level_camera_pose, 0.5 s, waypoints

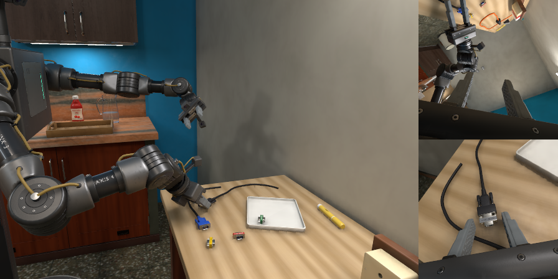R -28 416 812, 44 71 55, 78 0 -63, 46. L -55 188 1006, 13 17 -98, 70 -72 -3, 50. Camera 440, 0 25 97, 100 0 0
R493604453544571555578500437046 L486547501513517402570428497050

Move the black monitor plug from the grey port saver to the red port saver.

R494607454544571555578500437046
